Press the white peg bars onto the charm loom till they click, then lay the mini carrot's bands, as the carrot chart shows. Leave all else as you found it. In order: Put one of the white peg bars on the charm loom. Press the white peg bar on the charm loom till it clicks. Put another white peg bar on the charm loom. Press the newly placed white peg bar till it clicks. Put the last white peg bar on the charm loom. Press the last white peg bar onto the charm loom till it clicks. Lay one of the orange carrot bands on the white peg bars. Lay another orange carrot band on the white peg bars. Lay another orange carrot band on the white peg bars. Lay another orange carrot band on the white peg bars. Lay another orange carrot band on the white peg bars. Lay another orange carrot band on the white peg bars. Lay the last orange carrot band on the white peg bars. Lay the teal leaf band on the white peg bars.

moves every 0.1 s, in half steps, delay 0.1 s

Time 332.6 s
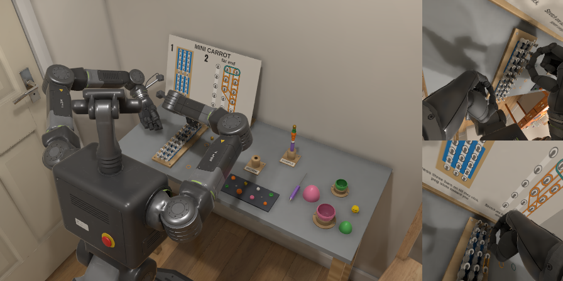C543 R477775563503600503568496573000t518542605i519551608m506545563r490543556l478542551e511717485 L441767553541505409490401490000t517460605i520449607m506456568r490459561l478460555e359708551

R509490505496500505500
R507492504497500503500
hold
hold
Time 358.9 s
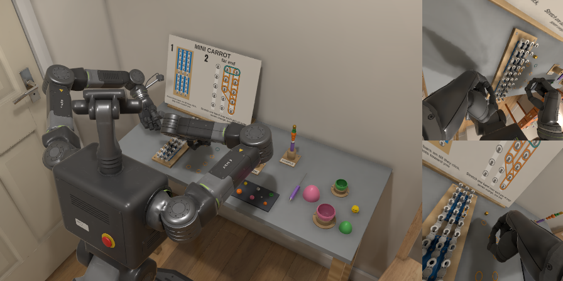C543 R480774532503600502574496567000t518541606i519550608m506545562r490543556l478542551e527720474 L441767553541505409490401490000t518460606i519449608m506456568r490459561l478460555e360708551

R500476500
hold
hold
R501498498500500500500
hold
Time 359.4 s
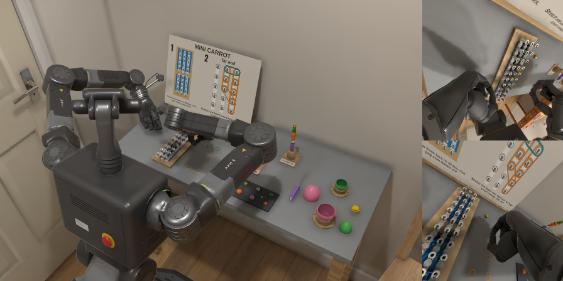C543 R480771532500600500568500573000t518541606i519550608m506545562r490543556l478542551e529716471 L441767553541505409490401490000t518460606i519449608m506456568r490459561l478460555e360708551

hold
R501496504506500508500 L505496497507498496500
R501494511515502514500 L511492499515498490500t500499500i500500499m500500501r500500501l501501501
R503492519521502520500 L515488500523496484500t500503500i500495500m500500502r500501503l501501503
R504490524526504526500 L516488500529496479500t500505500i499492500r500501505l500501504
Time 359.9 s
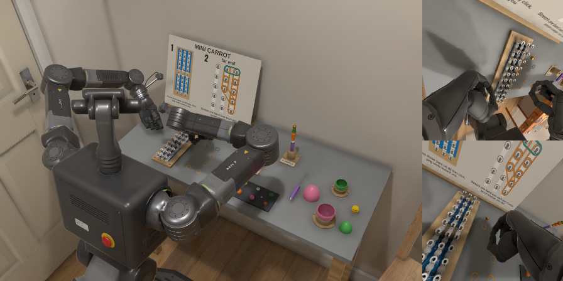C543 R479770534494600506569500572000t518541606i519550608m506545562r490543556l478542551e531718470 L442766553542509410486402484000t518461606i519448608m506456569r490459562l479460556e358707550

R505490528529504529500 L518488501529496477500m500500502r500501503
R504490530531504529500 L520488503532496476500t500502501m500500502r500500502l500500502
R504492530531504529500e525532472 L520486503531494478500m500500502
R504492530531504529500 L518486501532494476500m500500502
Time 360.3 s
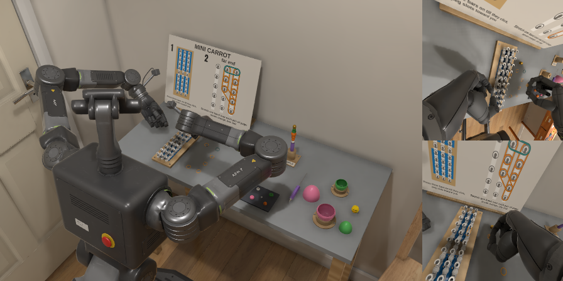C543 R479768541476594525571499571000t518541606i519550608m506545562r490543556l478542551e537724465 L446765554547520414472411464001t518465606i518441608m506456571r490460566l478461559e353706548

R502490530529504529500 L519488499531494478500m500500502
R502492530529504529500 L520488501531494478500m500500502
R502494530529504529500 L520488501531494478500
R505494528529504529500 L518488501532496476500
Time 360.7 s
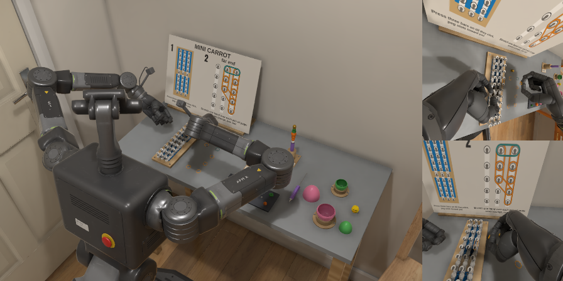C543 R479767548459580544573500568000t518541606i519550608m506545562r490543556l478542551e540731459 L450763555554530421461426445001t518465607i518440608m506457573r490460566l479461560e347707546

R501492525527504524500 L518488501532496476500
R501494519522502519500e502530486 L518490501531494478500
Re502514492 L519490499531494478500
R502498501505500505500 L519488499531494478500
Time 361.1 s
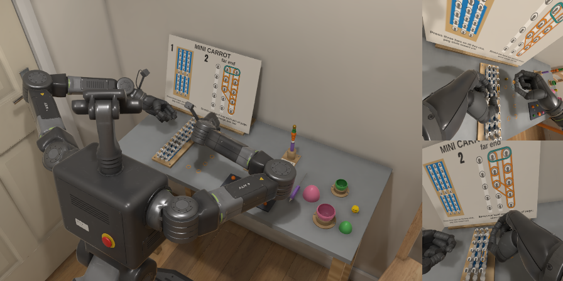C543 R479765554449565556574500567000t518541606i519550608m506545562r490543556l478542551e542740456 L454762556562537431453447430001t518465607i518440608m506457574r490460566l479461560e343708544

L519490499532494476500
L518488501532494476500
L519490499531496478500
L519490499531496478500
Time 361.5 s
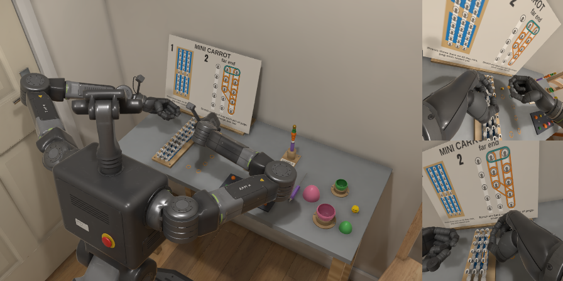C543 R479765554448564557574500567000t518541606i519550608m506545562r490543556l478542551e542741455 L458760557570540441449472419001t518465607i518440608m506457574r490460566l479461560e340711544

L519490499532494476500
L518490501532494476500
L520492501532494476500
L521492500529496477500
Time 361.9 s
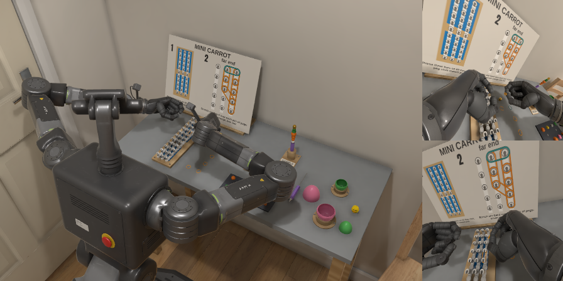C543 R479765554448564557574500567000t518541606i519550608m506545562r490543556l478542551e542741455 L462758558578540453449499414001t518465607i518440608m506457574r490460566l479461560e340715544

L521494498527496478500e516520511
L524498494524496482500
L530506488516498488500e540486519
L536514483508498494500e556482522
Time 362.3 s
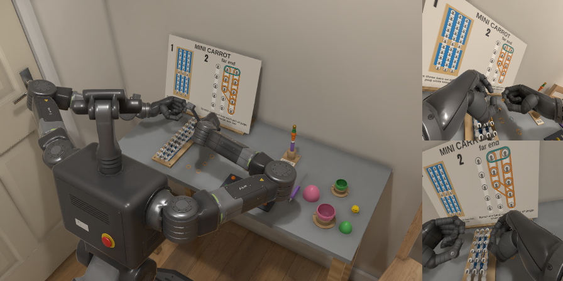C543 R479765554449564557574500567000t518541606i519550608m506545562r490543556l478542551e542741455 L466758559584537461452519414001t518465607i518440608m506457574r490460566l479461560e342719546

L538516484e561476521
L536514483e557476518
L522512487e540484511
Le517494505
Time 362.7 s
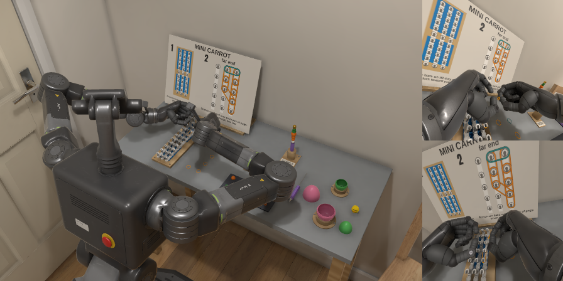C543 R479765554448564557574500567000t518541606i519550608m506545562r490543556l478542551e542741455 L474762555586536463453524415001t518465607i518440608m506457574r490460566l479461560e353715550

hold
hold
hold
hold
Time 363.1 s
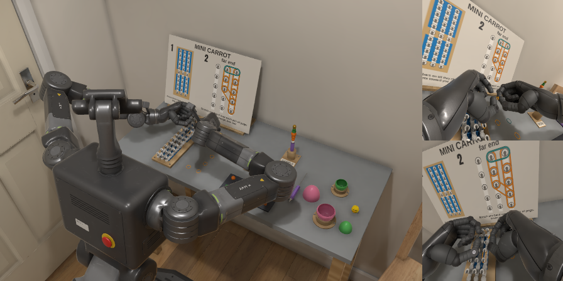C543 R479765554448564557574500567000t518541606i519550608m506545562r490543556l478542551e542741455 L475762555586536463453523415001t518465607i518440608m506457574r490460566l479461560e355714551

hold
L504502495
L506504493e520492503
L509504490e524486504
L509502490e522486504
L508506492e522490504
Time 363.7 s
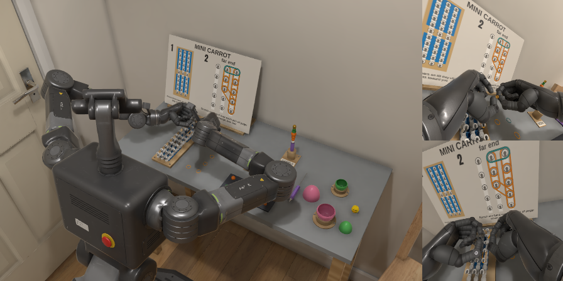C543 R479765554448564557574500567000t518541606i519550608m506545562r490543556l478542551e542740455 L476763555586536463453524415001t518465607i518440608m506457574r490460566l479461560e357713551

L508502492e524486503
L508502492e526490503
L508502492e524488503
Le514492502
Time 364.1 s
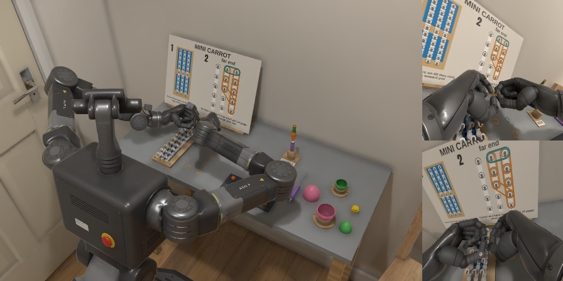C543 R479765554448564557574500567000t518541606i519550608m506545562r490543556l478542551e542740455 L477764553586536463453524415001t518465607i518440608m506457574r490460566l479461560e362710552

L504494499
hold
hold
hold
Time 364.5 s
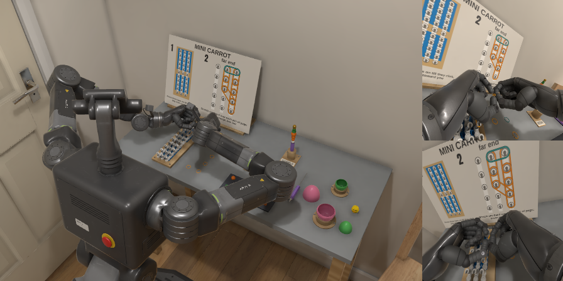C543 R479765554448564557574500567000t518541606i519550608m506545562r490543556l478542551e542741455 L478764553586536463453523415001t518465607i518440608m506457574r490460566l479461560e363709552

hold
L501498498
L502498499
L504498501
hold
L504496501
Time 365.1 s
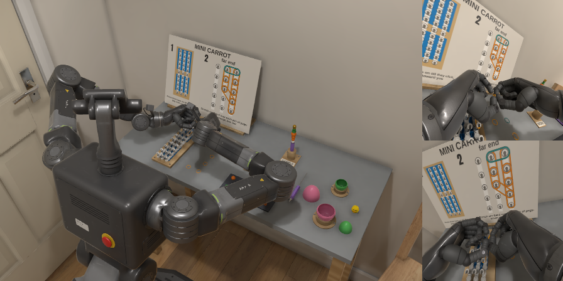C543 R479765554448564557574500567000t518541606i519550608m506545562r490543556l478542551e542741455 L479764554586536463453523415001t518465607i518440608m506457574r490460566l479461560e364709552

L502496501
L502496501i500501500
hold
Lt500499499
hold
Lt500498499
Lt500498499
hold
Lt500497499
hold
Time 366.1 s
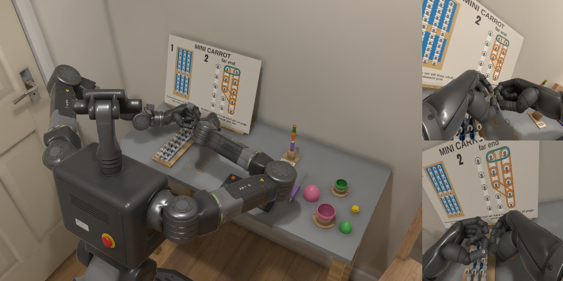C543 R479765554448564557574500567000t518541606i519550608m506545562r490543556l478542551e542741455 L479764554586536463453523415002t517466607i518441608m506457574r490460566l479461560e364709552

Lt500500499i500505500
L499498496
Li500505500
L498498493i501505499
L498498493i501505499
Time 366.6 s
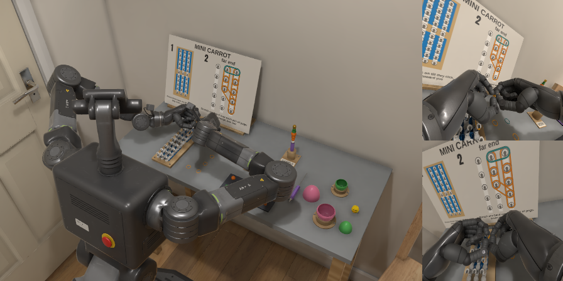C543 R479765554448564557574500567000t518541606i519550608m506545562r490543556l478542551e542741455 L479764554586536463453523415000t517466606i519446608m506457574r490460566l479461560e364709552

L498498493t500500501i501505499
L497498495i500504499
Lt500498500i500501500
Lt501494498i501504498m500500498r500500498l500500498
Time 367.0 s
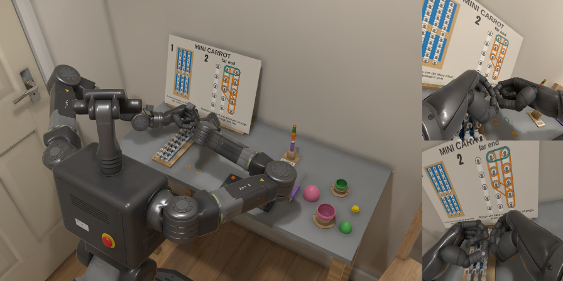C543 R479765554448564557574500567000t518541606i519550608m506545562r490543556l478542551e542741455 L478764553586536463453523415000t517466607i520451607m506457574r490460566l479461560e364709552

L501498496t501490496i501506496m500500497r500500497l501500497
Lt501489495i501508494m500500497
Li501508494m500500497r500500497l501499497
Lm500500497r500500497
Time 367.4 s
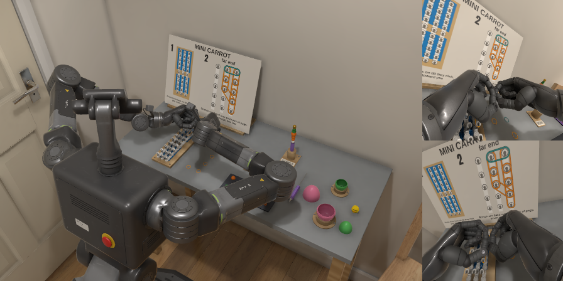C543 R479765554448564557574500567000t518541606i519550608m506545562r490543556l478542551e542741455 L478764553586536463453523415000t517461605i521452606m506456571r490460563l479461557e364709552

Lt502491496m500500497l500500498
Lt502491496m500500497r500500497l500500498
Lm500500497l500500498
Lm500500497r500499497l500499498
Lm500500497l500499498
L498498499r500499498
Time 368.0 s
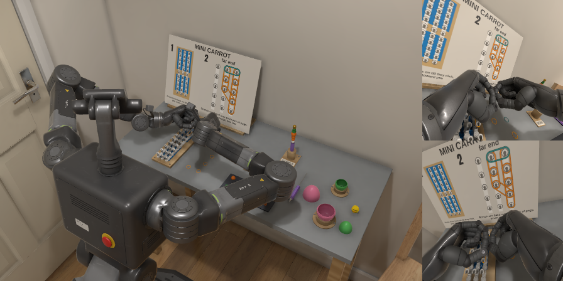C543 R479765554448564557574500567000t518541606i519550608m506545562r490543556l478542551e542741455 L478764553586536463453523415000t517461606i520452607m507456566r490460559l479460553e364709552

L496496499m500499498l500499498
L494496500r499499499
Lm500499499
L496496501r499499499
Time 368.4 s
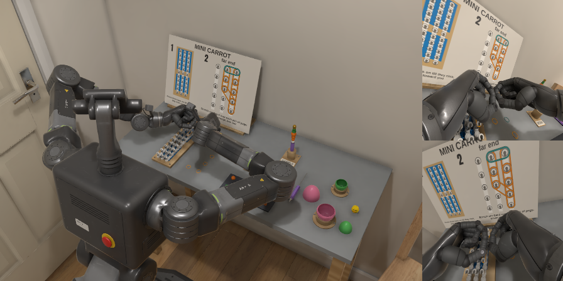C543 R479765554448564557574500567000t518541606i519550608m506545562r490543556l478542551e542741455 L478764553586536463453523415000t517461606i520452607m507456563r490459557l478459551e363709552

L496496499r500499499
L496496499
Li502509494
hold
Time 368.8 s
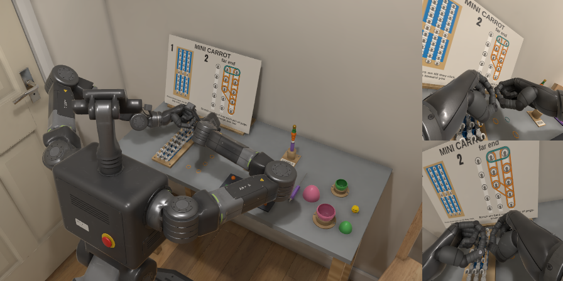C543 R479765554448564557574500567000t518541606i519550608m506545562r490543556l478542551e542741455 L477764554586536463453523415000t517461606i520452607m507455563r490457556l478458551e362709551

hold
Lt502492496i501505496
Ll500500501
hold
Li500505497m500500499r500499499l500499500
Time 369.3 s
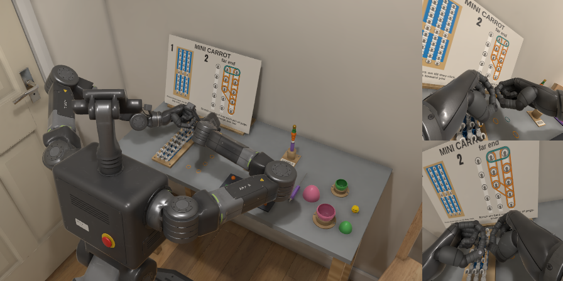C543 R479765554448564557574500567000t518541606i519550608m506545562r490543556l478542551e542741455 L477764554586536463453523415000t517461606i520452607m507455563r490457556l478458551e362709551

Lt500499499i499500499m500499498l500499499
L496496499i499499500m500500499l500500499
L490494497t500503500i498495501m500501505r500500503l501502502
L486494498t500506501i499490501m500501508r500503509l501502505
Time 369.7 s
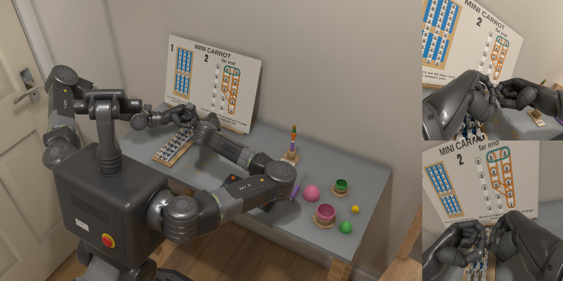C543 R479765554448564557574500567000t518541606i519550608m506545562r490543556l478542551e542741455 L477764554586536463453523415000t517461606i520450607m507455561r490457555l478458550e362709551

L484494498t501506501i499489501m500500509r500502507l501503508
L486494498i499492500m500500506
Li499497500m500500505r500500502
Lm500501504r500500502l500500502
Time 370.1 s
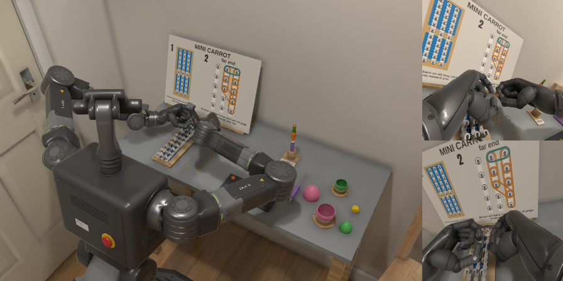C543 R479765554448564557574500567000t518541606i519550608m506545562r490543556l478542551e542741455 L474763554586536463453523415004t517467606i519439608m507456571r490459563l478461557e358709551

Lr500500502
Lt500499500r500500502
hold
Lr500501501l501500500
hold
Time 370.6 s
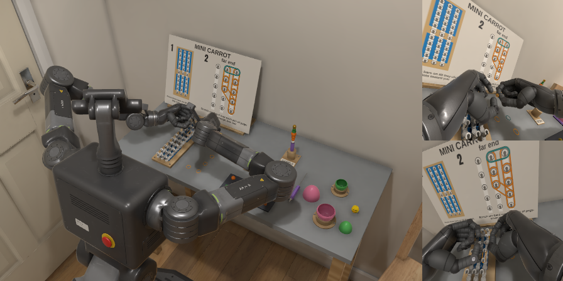C543 R479765554448564557574500567000t518541606i519550608m506545562r490543556l478542551e542741455 L473763554586536463453523415004t518466607i518439608m507457575r490460566l479461559e358709550

hold
Rt501508496i502491494
Rt500506497i501493495
Rt500504498i501494496
Ri501495497
Rt499503499i499496497m500500501l500500501
Rt500502499m500500502r499500501l501499501
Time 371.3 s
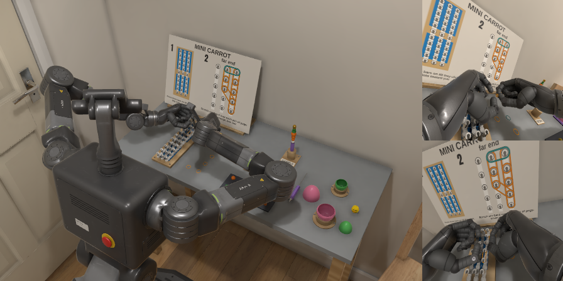C543 R479765554448564557574500567000t518540606i520551608m506545562r490543556l478542551e542741455 L473763554586536463453523415004t518466607i518439608m507457575r490460566l479461559e358709550

Ri500497498m500500503r500499502l501499502
Rm500499503r500499503l501499502
Rt500502499m500499503r500499503l500499502
Rm500500503l500499502
Rr500500502
Rm500500502l501500502
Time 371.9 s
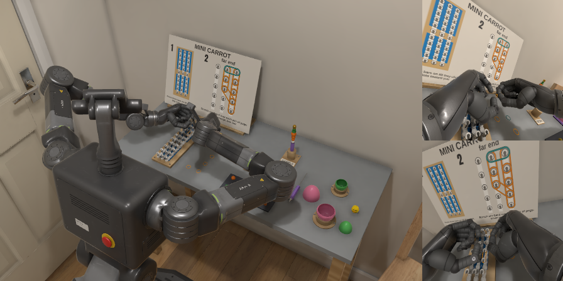C543 R479765554448564557574500567000t518540606i519551608m506544567r490541560l478540554e542741455 L473763554586536463453523415004t518466607i518439608m507457575r490460566l479461559e358709550

Rr500500501
R501496498501500502500m500500502 L501496498498500499500t500496500i500505500
R499492498502498507500r500499501 L501492498494502500500t500499499i500502499m500500499r500500499l500500499
R499488496503496513500 L499486498487502501500t500499500i500502500r500500501l500500501
R500484494503494518500 L499482498484502500500t500502500i500501500r500500501l500500501e495486496
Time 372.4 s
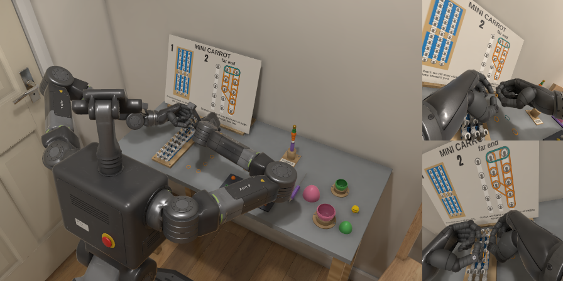C543 R479764554446562557574502568000t518540606i519551608m506544569r490541562l479540556e542741455 L473762554585535461453521414000t518464606i518442608m507457574r490460565l479461559e358709550

R500482492504494522500 L499480496479502500500t500501500i500502500m500500499r500500499l500500499e499484496
R498482491506492524500 L500480494477502500500t500498500i500502500m500500501r500500499l500500499e497490495
R498478493507492527500 L499478496475500499500t500499499i500502499m499500500e485502496
R498480493507492529500 L497480495473500499500t500498500i500501500m499500501r500500501l500500501e485504496
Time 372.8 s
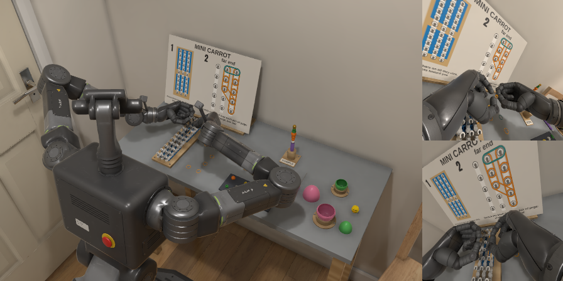C543 R478761553435551556569511571000t518540606i519551608m506544570r490541562l479540556e544743451 L473758553585528456452508413000t518465606i518443608m507457574r490460565l479461559e356707549

R498480493506492531500 L497482495471498500500i500501499e487506496
R500476494506490531500 L500478494471498498500i500501500m500500498r500500499l500500499e491502495
R498478491506490531500 L500480492471496498500i500500501m500499500r500500501l501500500e492502498
R498478491506490531500 L500482492472494496500i500501500r500500499
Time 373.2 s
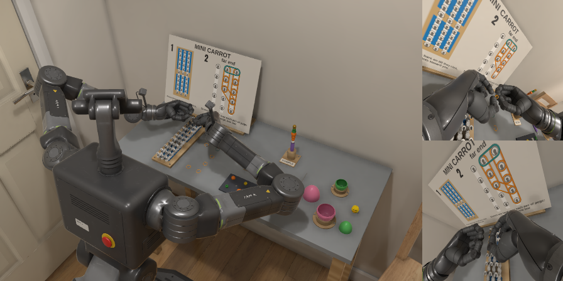C543 R477756552423535553561521576000t518540606i519551608m506544570r490541562l479540556e546745446 L473755552586519452453491412000t518464606i519444607m506457573r490460565l478461559e353707549

R498480493507492529500 L502482492474492497500t500499500i500499500r500500501
R497478495507492527500 L502482492476492497500m500500501
R498482493505492526500 L501484490478492498500
R498484493506492524500 L500486492478492496500
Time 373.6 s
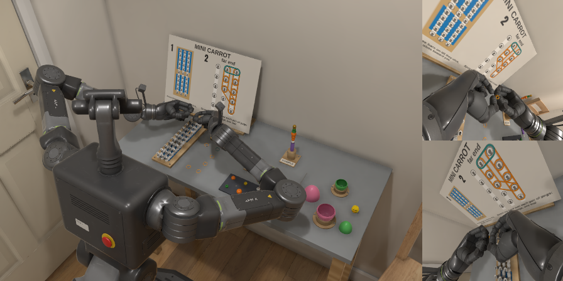C543 R476752551415516549552529580000t518540606i519551608m506544570r490541562l479540556e547748442 L473751551589508454457476413000t518463606i519443608m506456574r490460566l479461559e353706548

R498484493505494520500 L500488494483492495500
R497486495504496516500 L500490494487492496500
R499490498503496511500 L500492494490494497500
hold
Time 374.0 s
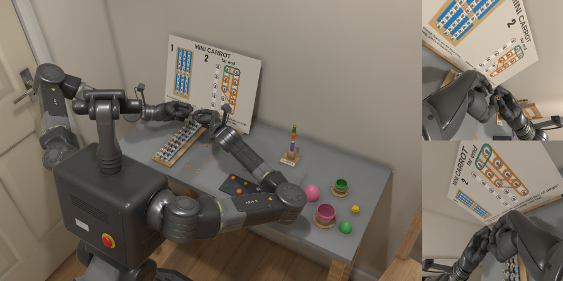C543 R476749550411503546545534583000t518540606i519551608m506544570r490541562l479540556e547749440 L473749550591501459461467414000t518463606i519443608m506456574r490460566l479461559e353705548

hold
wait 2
R499496496
hold
hold
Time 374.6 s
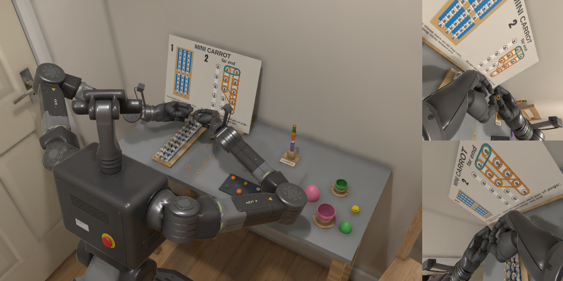C543 R476748550411502545543534584000t518540606i519551608m506544570r490541562l479540556e547749440 L473749550591500459462466414000t518463606i519443608m506456574r490460566l479461559e353704548

hold
hold
hold
R496500499
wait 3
L505496497499508498500e499516504
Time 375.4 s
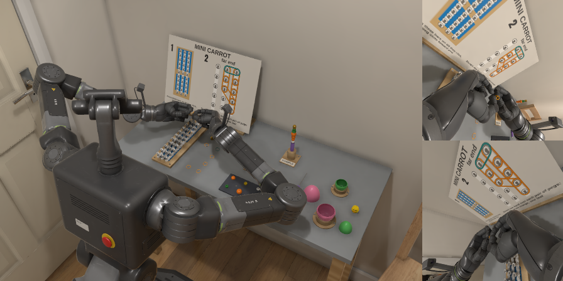C543 R475749550411502545543534584000t518540606i519551608m506544570r490541562l479540556e547749440 L473749550591500459462466414000t518463606i519443608m506456574r490460566l479461559e353704548

Re502492501 L512496495497518495500e494534507
L513498497498522493500e493548509
L511498499498520493500e493548509
R499498498499500502500 L505500497499512496500e496532505
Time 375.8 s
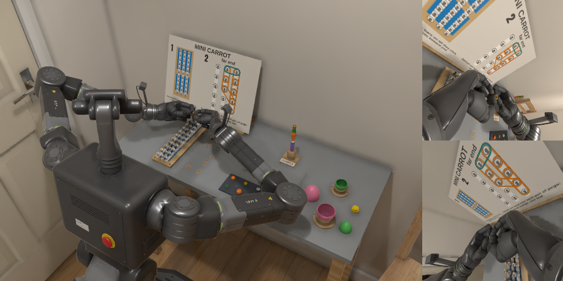C543 R475749550411502545543534584000t518540606i519551608m506544570r490541562l479540556e547748440 L475748550587497451453466419000t518463606i519443608m506456574r490460566l479461559e352709549

hold
hold
hold
hold
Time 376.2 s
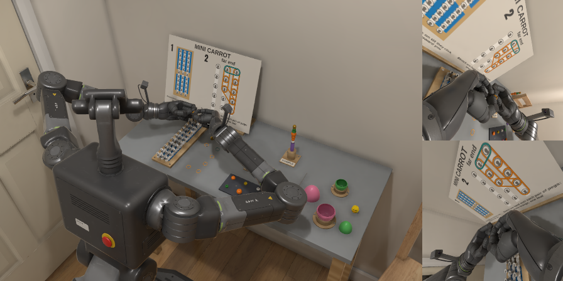C543 R475748550411501546543534583000t518540606i519551608m506544570r490541562l479540556e547749440 L476748550584495446448467421000t518463606i519443608m506456574r490460566l479461559e352713549

R501498498 L501498498500502500500
hold
hold
hold
